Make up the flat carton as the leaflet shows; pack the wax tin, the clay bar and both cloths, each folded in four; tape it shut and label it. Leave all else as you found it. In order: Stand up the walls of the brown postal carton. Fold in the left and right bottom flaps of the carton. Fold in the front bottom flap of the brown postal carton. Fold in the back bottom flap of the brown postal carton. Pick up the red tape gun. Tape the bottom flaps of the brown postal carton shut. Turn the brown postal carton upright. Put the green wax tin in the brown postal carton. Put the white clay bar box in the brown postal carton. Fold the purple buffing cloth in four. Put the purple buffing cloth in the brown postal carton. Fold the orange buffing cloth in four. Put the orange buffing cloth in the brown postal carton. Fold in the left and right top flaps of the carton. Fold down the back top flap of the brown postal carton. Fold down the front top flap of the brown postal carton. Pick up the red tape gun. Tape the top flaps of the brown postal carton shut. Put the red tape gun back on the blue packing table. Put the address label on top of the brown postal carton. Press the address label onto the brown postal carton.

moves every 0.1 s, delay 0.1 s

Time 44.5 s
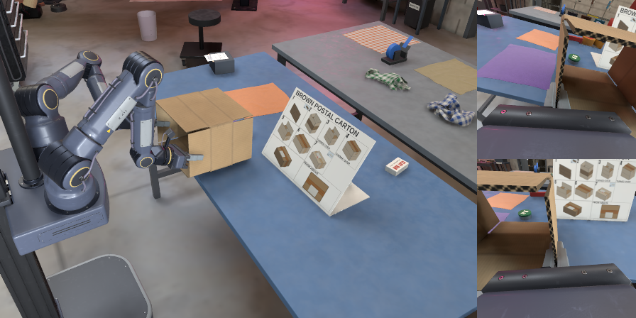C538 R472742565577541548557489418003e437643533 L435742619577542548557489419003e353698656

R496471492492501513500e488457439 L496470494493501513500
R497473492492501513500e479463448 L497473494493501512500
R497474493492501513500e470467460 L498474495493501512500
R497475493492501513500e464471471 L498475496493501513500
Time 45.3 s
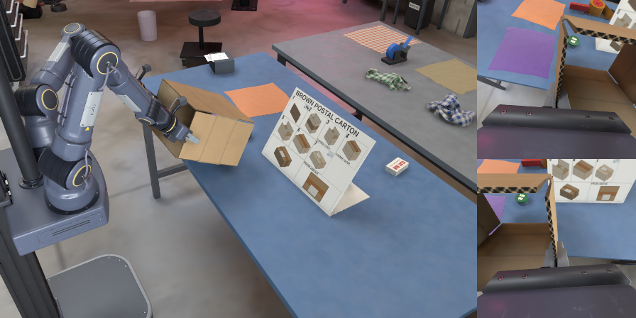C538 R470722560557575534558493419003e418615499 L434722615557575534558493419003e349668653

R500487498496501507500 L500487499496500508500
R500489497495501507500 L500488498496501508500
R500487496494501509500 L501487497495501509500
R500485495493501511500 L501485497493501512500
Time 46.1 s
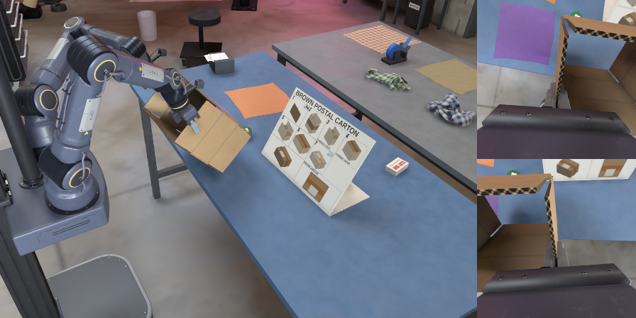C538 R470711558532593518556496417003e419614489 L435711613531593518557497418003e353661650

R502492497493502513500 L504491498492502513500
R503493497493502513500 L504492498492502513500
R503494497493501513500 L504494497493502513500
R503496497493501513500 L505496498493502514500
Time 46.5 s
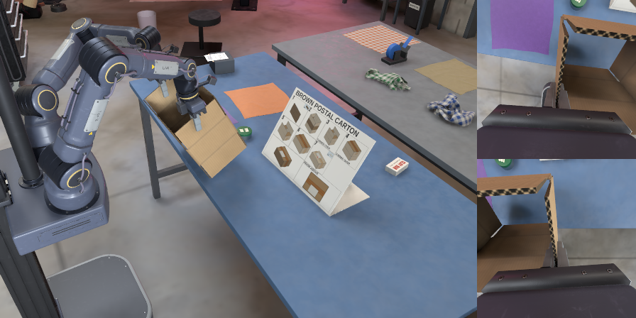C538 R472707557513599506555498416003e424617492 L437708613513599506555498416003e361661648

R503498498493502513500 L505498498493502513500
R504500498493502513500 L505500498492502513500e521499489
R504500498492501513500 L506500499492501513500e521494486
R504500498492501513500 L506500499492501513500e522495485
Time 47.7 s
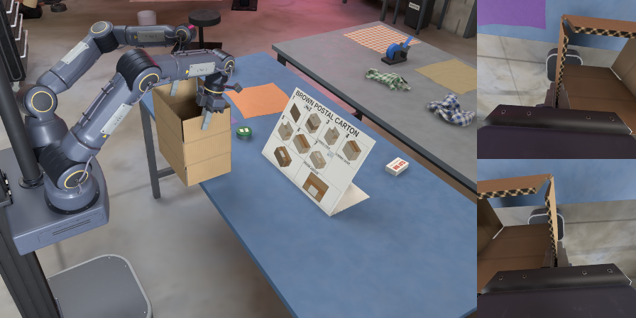C538 R476706555473595484550500414003e440631508 L442707612473595484550500414003e381660636

hold
hold
R499500500
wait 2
R498499500
hold
R499499500500497500500 L499499498500497500500
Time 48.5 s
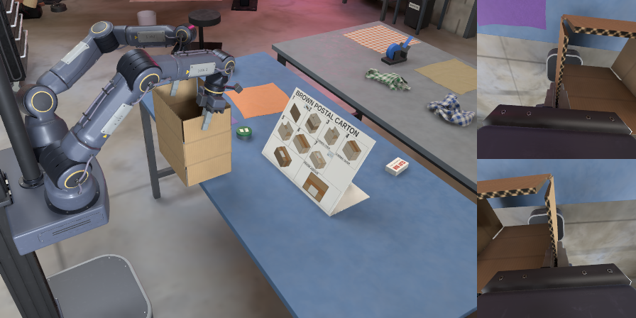C538 R476707555473595484550500414003e440631508 L442707612473595485550500414003e381660636

R500499499501490500500 L500499497500490500500e496495499
R500499498501483500500 L501499497499483500500e494490499
R500499497501480500500 L501498497499480499500
R500499497500479500500 L501499497499480499500
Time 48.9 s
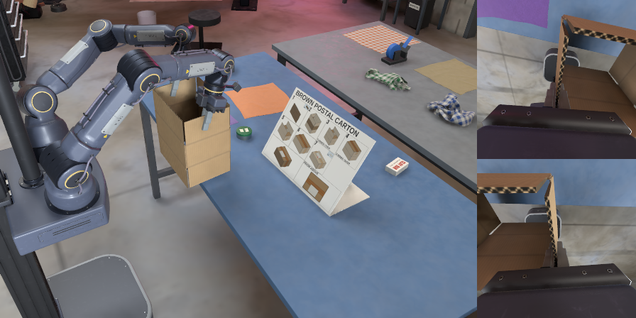C538 R476707555475595481560500420003e440631509 L443707612475595482561501421003e380658635

R500499498500480500500 L501499497500480500500
R501499498500480500500 L502499497500480500500
R501499498501480500500 L502499497500480500500
R501499498500480500500 L502499497499480499500
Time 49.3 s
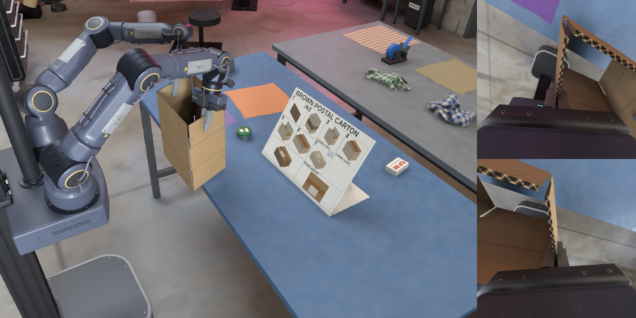C538 R477707554482595475581499441003e440631509 L443707611481595475581501441003e377656637

R501499498500480500500 L502499497499480499500
R501499498500480500500 L502499498500480499500
R501499498501479500500 L502499498500480500500e492500504
R502499499501480500500 L502498499500480500500
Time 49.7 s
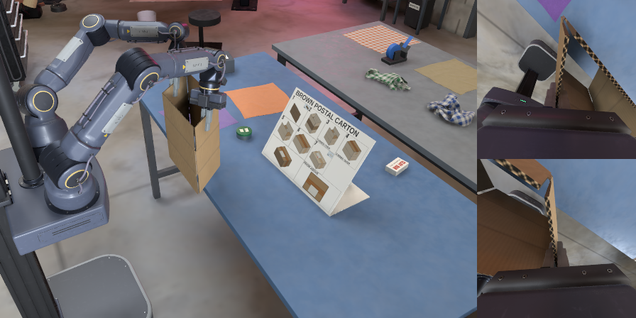C538 R478707554490595471594499466003e439630509 L444707610489595471594500466003e373654638

R502499499500480500500 L502499499500480500500
R501499498500479501500 L504499500499479499500
R500499498500478501504 L504499500499478499504
R500500498500480501504 L504498501499480498504
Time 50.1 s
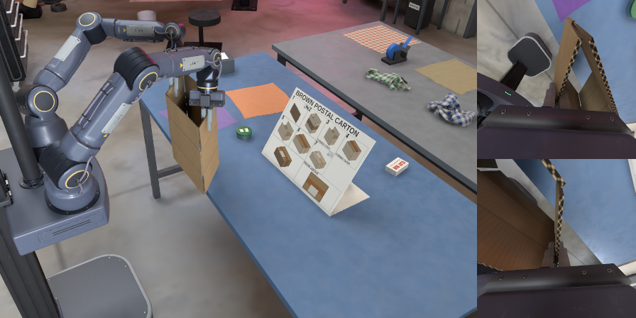C538 R479706554498595469600499491006e438630508 L445707610496595470600501491006e370653639

R499500499500486501504 L504498501499486498504
R498500499500493501504 L503498501499492498504
hold
R497500499500497501504 L502498501499496498504
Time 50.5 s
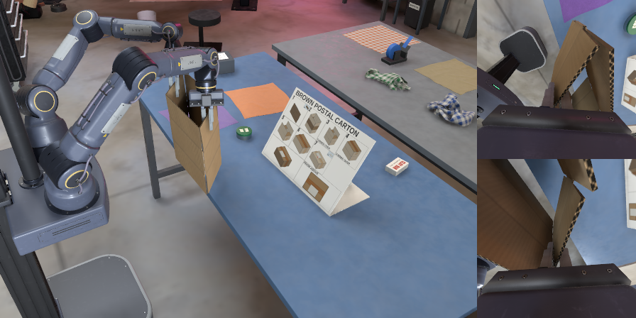C538 R480706554503595469600499507009e438629507 L446707610500595470600501506009e368651639

hold
hold
hold
R496501498501505501500 L500497500499505498500
R494501498501513501500 L499497500499513498500
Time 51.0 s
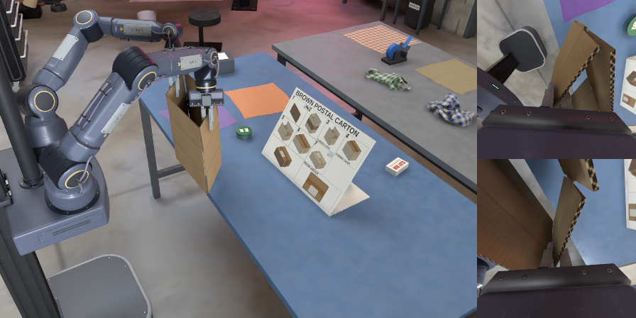C538 R480706554503595469600499507009e438629507 L446707610501595470600501506009e368651639

R495500499500518501500 L498498500499517499500
R495499500500519501504 L498499501500518499504
R495499500500520501504 L498499501500519499504
R496499500500519500504 L497500500500519499504
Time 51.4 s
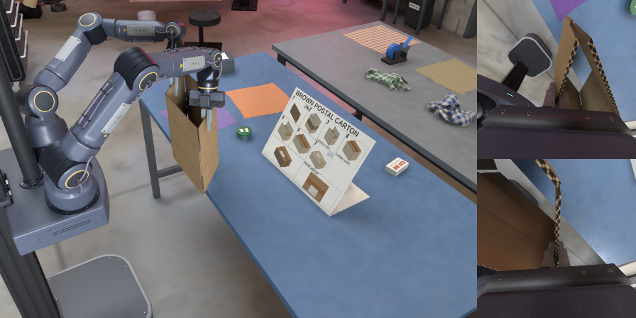C538 R478707554495595470598499481005e439630508 L445707610494595469598500481005e370654639

R496499500500520500504 L497500500500520500504
R496499500500520501500 L497499500501521500500
R497499501500519501504 L497499500501520499500
R496499501500520501500 L497499500500521499504
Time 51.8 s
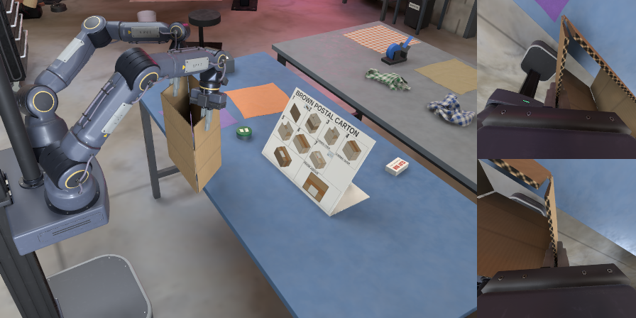C538 R477707554487595473589499454003e439630509 L444707611485595472589501455003e374656638

R495499501500520501500 L497499501500521499500
R496499501500520500500 L497499501500520499500
R497500502501519500500 L497499501501520499500
R497499502501520501500 L497499501500521499500
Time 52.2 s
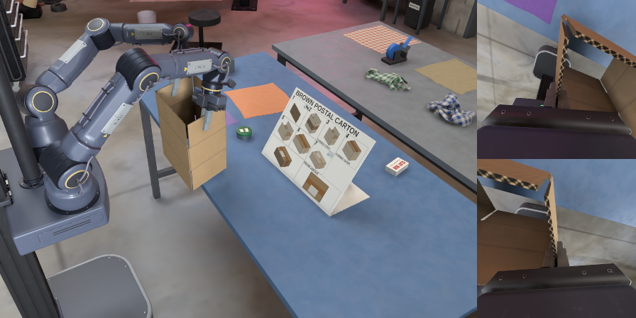C538 R476707555480595477573499431003e439631509 L443707611479595477573500432003e378658637

R497499502500520501500 L498499501500521500500e508497492
R497499502500518501500 L498499501500519500500
R498499501500511500500 L499499500500512499500
R498499500501505500500 L499499499500506499500
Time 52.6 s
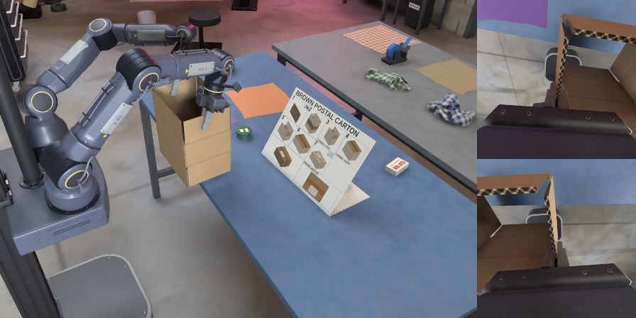C538 R476707556474595484552499415003e440631509 L442707612473595484553500415003e380657634

hold
hold
B501500500
B509499500
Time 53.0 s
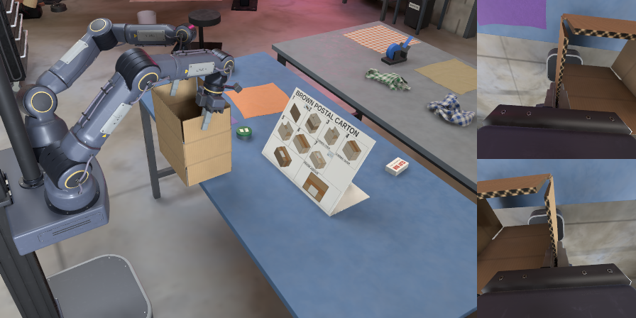C538 R476707556474595484550499414003e439630508 L442707612473595485551500414003e381657634

B522499500
B537498500
B546498500
B549497500
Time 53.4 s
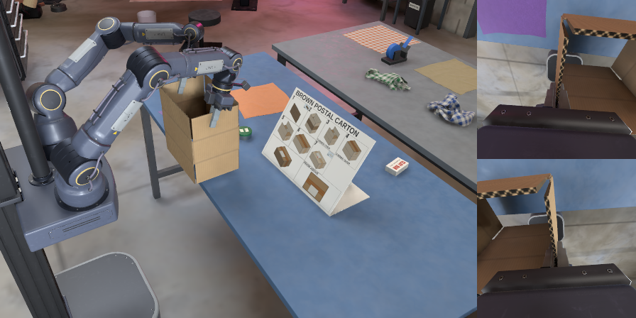C538 R485706560474595484550499414003e447631512 L451707617473595485551500414003e388657638

L499499498 B544498500
B532498500
B519499499
hold
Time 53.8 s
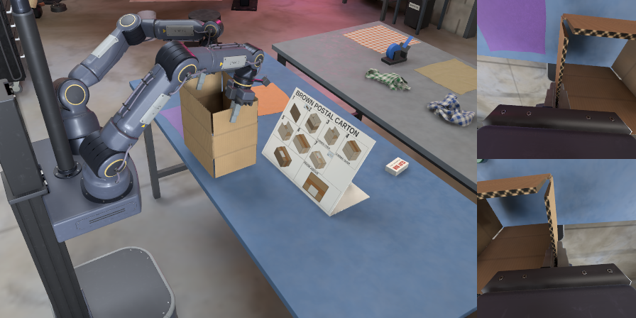C538 R500707568474595484550499414003e462630520 L466707625473595485550501414003e404657646

hold
hold
hold
R501508501 L502508500
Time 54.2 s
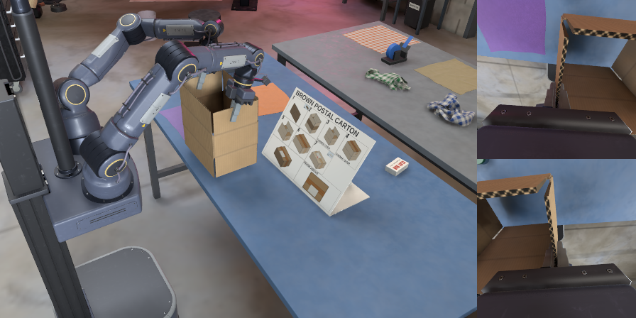C538 R500706568474595484550499413003e463630521 L466706625473595485550500414003e405657647

R499514500 L500514499
R498518499 L499518498
R498516500 L499516498
R499512500 L500512499
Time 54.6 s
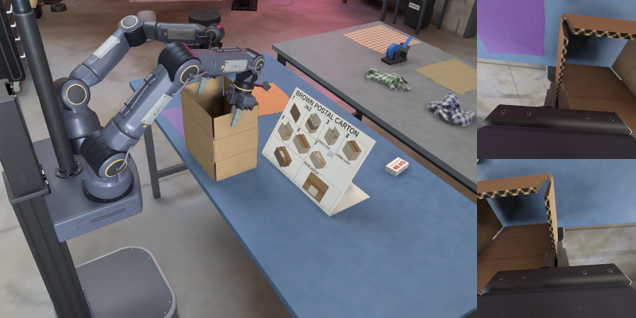C538 R500712568474595484550499413003e465631522 L467712625473595485550501414003e405659648

R499507500 L500507499
R498505500 L499505499
R498505501 L499506499
L499507500
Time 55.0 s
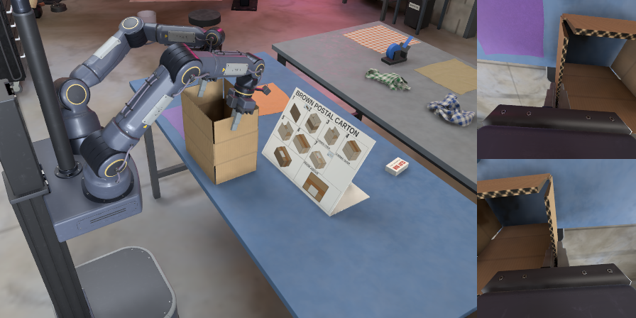C538 R500715568474595484550499414003e466633522 L467715625473595484550500414003e406660648

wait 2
R499505502501500501540
R499505501501500501540
R498505501501500501540
R498505501501500501540
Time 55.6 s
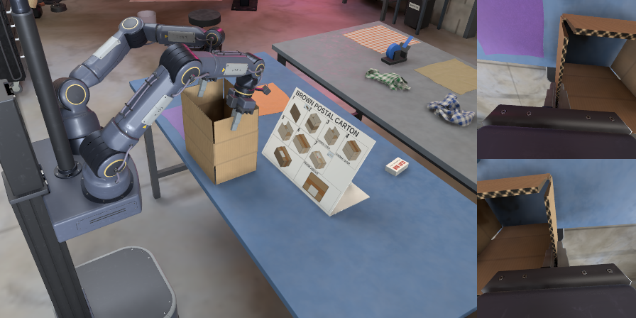C538 R500715568474595484550499413003e466633523 L467715625473595484550500414003e406661648

R499502500501500500540
R500498499501500500540
R499498499500500500540
R499499500500500500537
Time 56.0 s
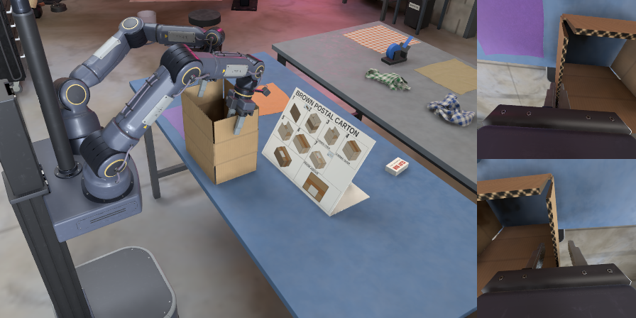C538 R500716568473595485550500413053e466633523 L467715625473595484550500414003e406660648

hold
hold
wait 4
L499504500
L499502500500500499540
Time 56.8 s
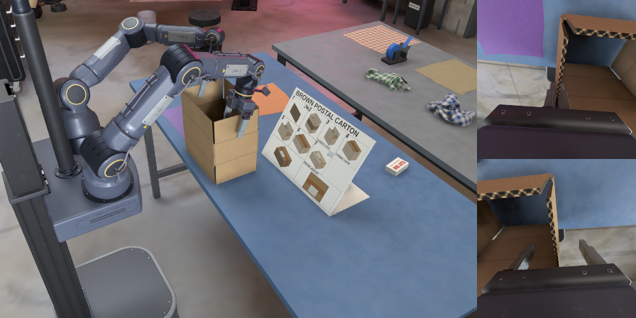C538 R500716568473595485550500413090e466633523 L467715625473595484550500414003e406660648

L498501499500500499540
L498501499500500499540
L499500500501500499540
L499499500501500500540
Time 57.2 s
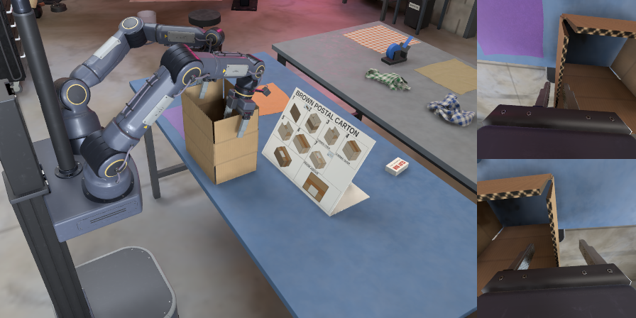C538 R500716568473595485550500413090e466633522 L467715625473595484550500414031e405660649

L499499499500500500540
L499500499500500500540
R499500499 L499500500500500500534
hold
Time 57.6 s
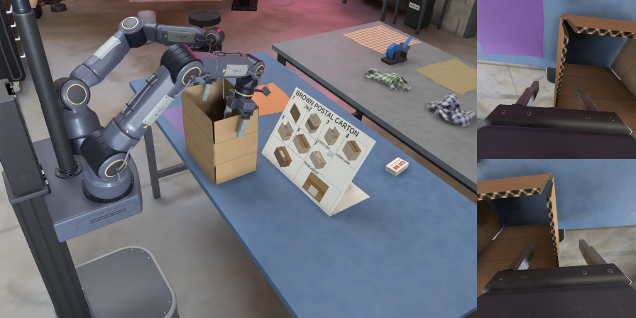C538 R500716568473595485550500413090e466633522 L467715625473595484550500414077e405660649

hold
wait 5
L498500500
hold
hold
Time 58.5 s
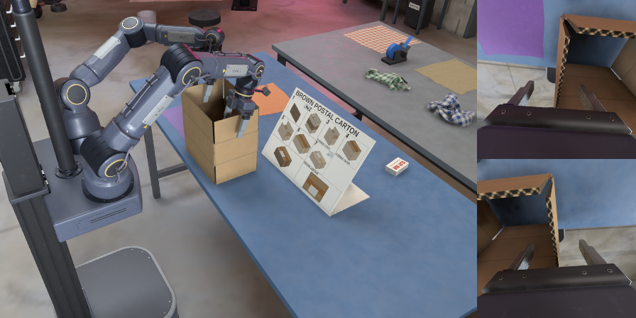C538 R500716568473595485550500413090e466633522 L466715625473595484550500414090e405660649

L499499499
R500498499500500500493 L499497499500500499493
R502489498502500499500 L500490501500500497500
R504479497505500497500 L500481503500500494500
R505473497506500496500 L500475504500500493500
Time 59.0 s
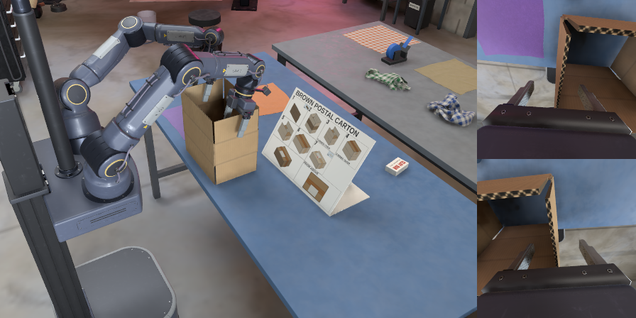C538 R500715568474595485550501413090e466633522 L467714625475595484550499414090e404659649

R505472497506500496493 L500474505501499492500
R506473497506500497500 L501475506501499493500
R507475497506500497493 L501478506500500493500
R508484496507500498500 L501486507498500493493
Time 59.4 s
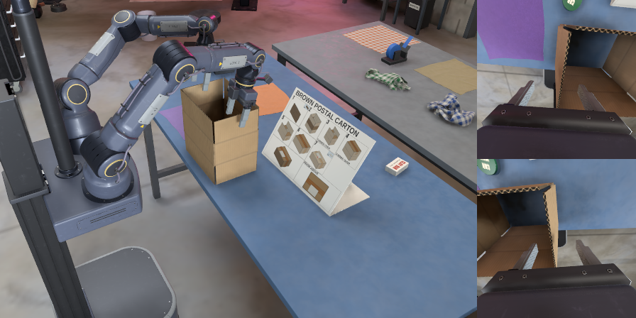C538 R503704567479598494550506414078e462628516 L467704628485598485551495414083e399654650

R509494495507500499493 L500494510497499493500
R511499494508501500500 L499499512497499493493
R511500494508501500493 L500499512497500493500
R511499493508501499500 L500499512497500493493
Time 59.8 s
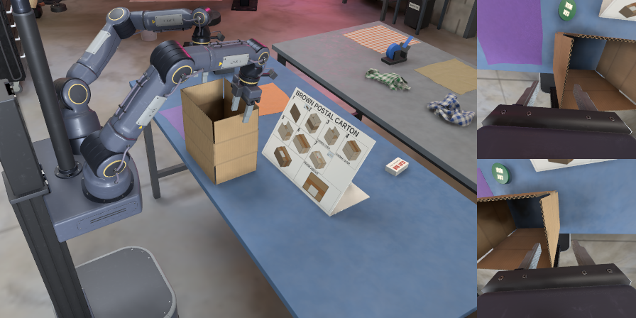C538 R507700566480598504550513415064e462626511 L468700631495598481550487415069e393653652

R509499494507500499493 L500499511497499494500
R506499496 L499500507498499496493
R501500498502500500493 L499500503
L499499500500500499493
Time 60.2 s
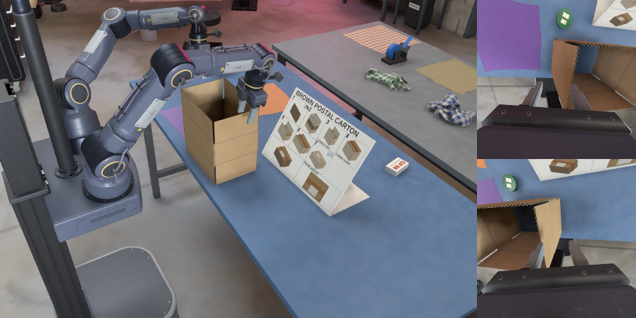C538 R511700563481597513550521416050e462626507 L468700636503597478550479416055e389654655

R499499499500500500493 L499499499
R499499500 L499499499500500500493
R499500500500500500493
L499500499500500500493
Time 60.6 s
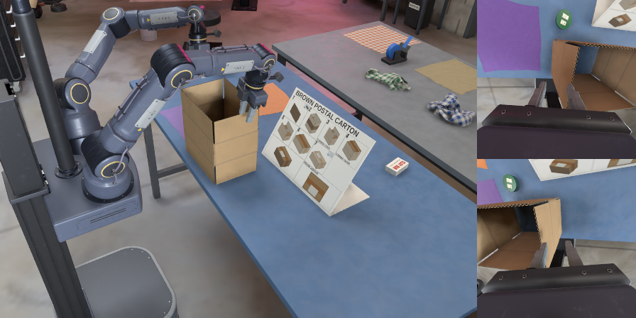C538 R511700563481597513550521416036e463626507 L468700636504597478550479416041e388654656

R499499499500500500493
L499499499500500500493
R499499499500500500493
L499499499500500500493
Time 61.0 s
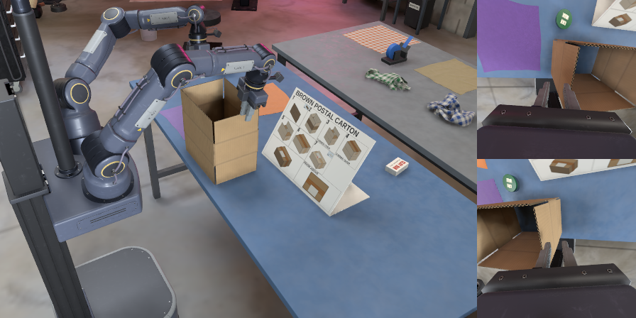C538 R511700563481597513550521416022e463626507 L468700636503597478550479416027e388654656

R499500500501500500494 L499500499
R500506502504501501500 L502506499497500497493
R501513504507501502497 L505514499494500495500
R502518505509501503500 L506518499493499494495
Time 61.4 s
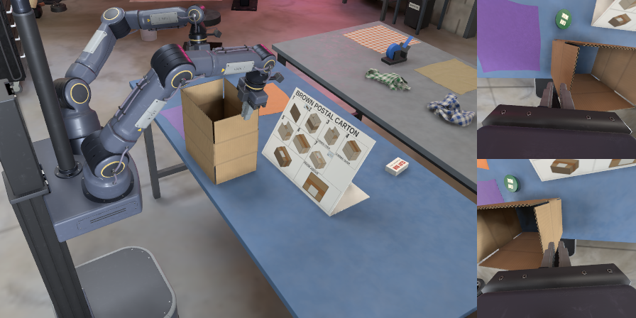C538 R511701564481597516549523416007e463627506 L468701636505597476549477416013e388655656

R502517506509501503500 L506517499493499493500
R499512507506500502500 L505511496496500495497
R495505509 L505505492
R493501510 L505501488
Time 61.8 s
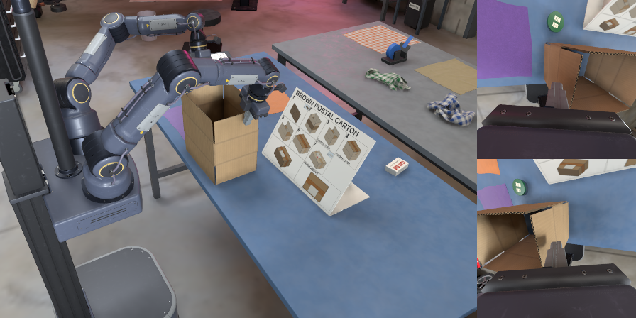C538 R512708567477594526547534419000e466630504 L471708636513594468548466419000e386661660

R493500509 L505501488
R492500510 L506500488
R491499511 L506499488
R491500512 L506499487
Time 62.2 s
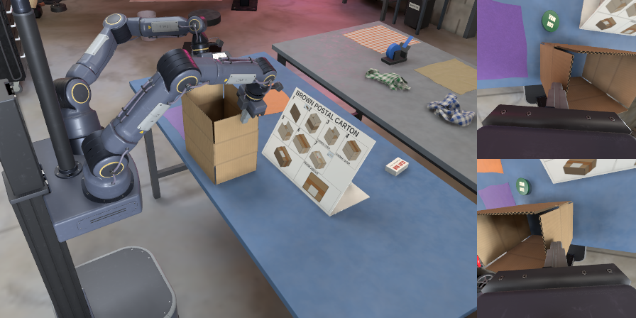C538 R509708571477594527548535419000e466629506 L474709631513594468547466419000e389661659

R491500513 L506500486
R491502514 L507502485
R490503514 L508503485
R490505513 L507505485
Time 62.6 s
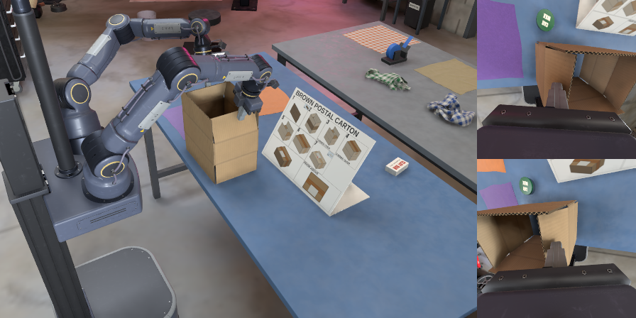C538 R507709576477594526547534419000e466629509 L477709626513594468547466419000e392661657

R490506513 L507506485
R491507512 L506507486499500499500
R491508512 L506508487
R491510512 L506510487
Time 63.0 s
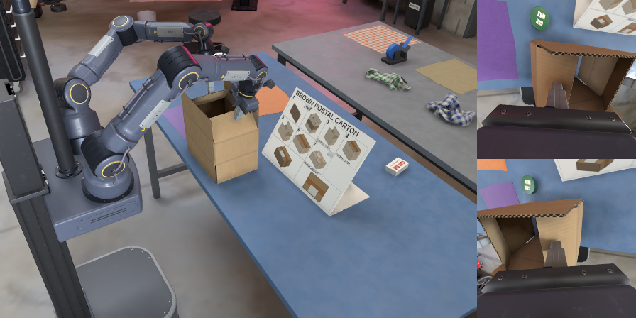C538 R504712580477594526547534419000e466630511 L479712622513594468548466419000e395662656

R492512511 L506511488
R493513509 L505512490
R494513507 L504513491
R495512506 L503513492
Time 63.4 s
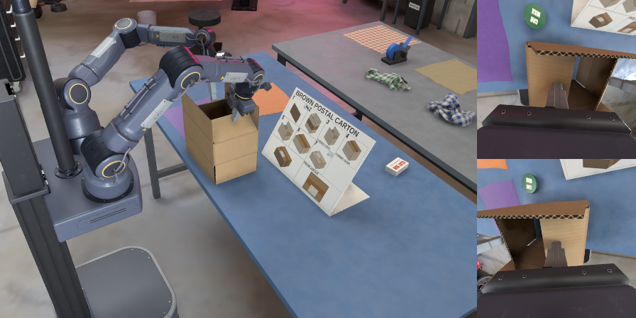C538 R501716584477594526547534419000e467631514 L482716618513594468548466419000e398664655

R496512504 L502512494
R496512503 L501512495
R497513502 L500512496
R497513501 L500513497
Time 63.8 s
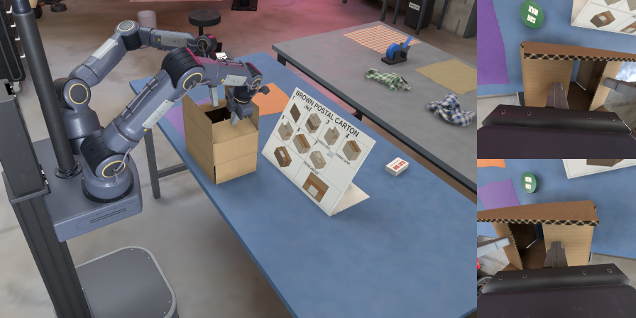C538 R500721586477594526548534419000e468633516 L483721616513594468548466419000e399667655

R498512501 L500512498
R498509500 L500509498
hold
hold
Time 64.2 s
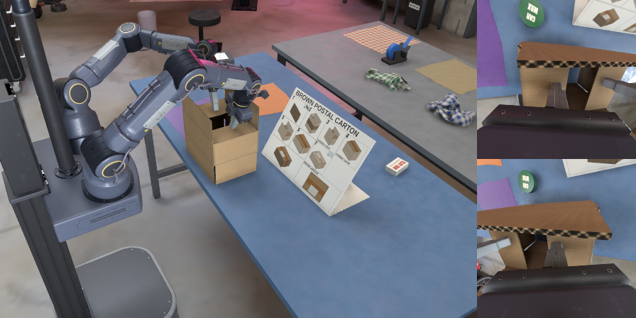C538 R500725587477594526548534419000e469634517 L483725615513594468547465419000e400669656

hold
R498502500 L499502499
R498503500 L499503499
R498503499 L499504499
R498503499
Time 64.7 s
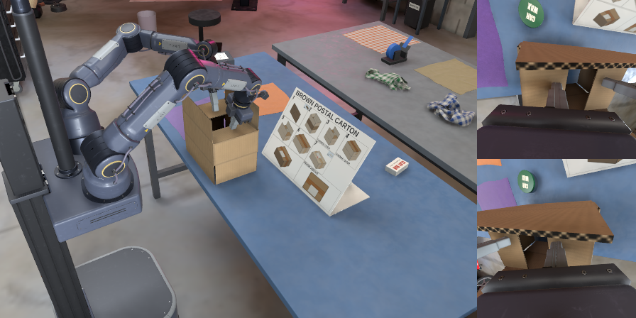C538 R500726587477594527548534419000e469635517 L483726615513594468547465419000e400669656

R499503499
L499502499
hold
hold
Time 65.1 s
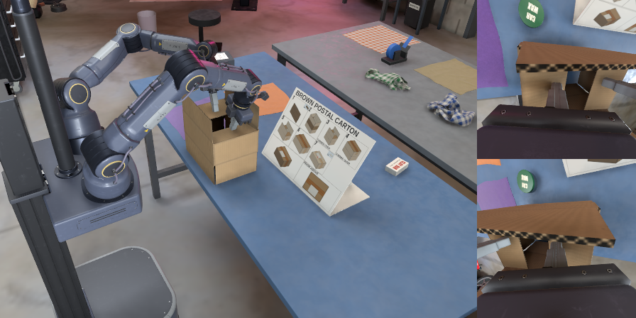C538 R500726587477594527548535419000e469635517 L483726615513594468547465419000e400669656

hold
R499505499 L499505499
R499509498 L498509500
R499511497 L498511501
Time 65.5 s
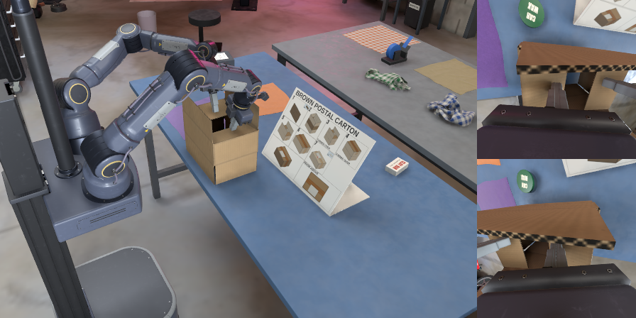C538 R500727587477594527548535419000e470635517 L483727615513594468547465419000e400669656

R499511497 L498511501
R499507498 L498507500
L498504500
hold
